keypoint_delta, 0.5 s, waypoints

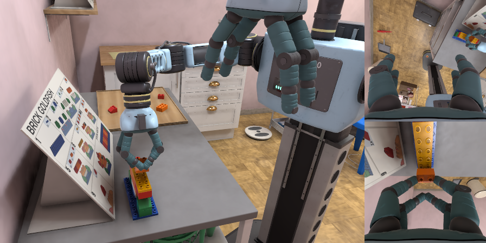R -78 371 513, 9 96 -27, 95 0 31, 25, tips 19 -20 130, 19 22 131, -19 5 126, -19 -5 126. L 95 105 330, 0 100 0, -61 0 79, 112, tips 19 66 131, 19 -66 131, -19 -66 131, -19 66 131. Base. Camera 511, 2 45 89, 100 -4 0

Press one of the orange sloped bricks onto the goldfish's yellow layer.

R496523496520502509491501502t500521492i500467484m500485491r500515491 L500500500 B500500500
